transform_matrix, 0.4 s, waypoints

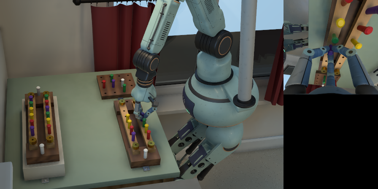R 300 179 79, 0 0 -100, 96 -27 0, 6, tips 0 -12 146, 10 6 146, -9 5 146. Base. Camera 659 1476 1155, -21 -78 -59, -97 22 5
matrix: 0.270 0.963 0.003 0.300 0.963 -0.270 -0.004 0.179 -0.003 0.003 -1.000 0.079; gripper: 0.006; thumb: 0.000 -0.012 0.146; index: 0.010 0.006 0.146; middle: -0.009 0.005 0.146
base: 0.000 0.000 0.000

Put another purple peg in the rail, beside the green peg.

matrix: 0.270 0.963 0.000 0.300 0.963 -0.270 -0.006 0.179 -0.006 0.002 -1.000 0.085; gripper: 0.016; thumb: 0.000 -0.018 0.146; index: 0.015 0.008 0.146; middle: -0.014 0.007 0.146
